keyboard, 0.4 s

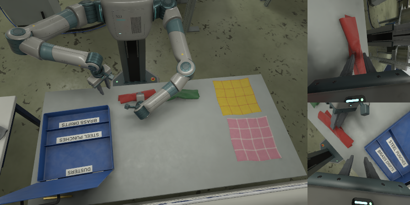R -253 974 574, 0 100 1, -62 1 -79, 42. L -53 1133 619, -8 67 74, -8 -74 66, 34. Base. Camera 2045, 3 89 45, 100 -4 0

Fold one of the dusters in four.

L> d1 r2 s8 z8
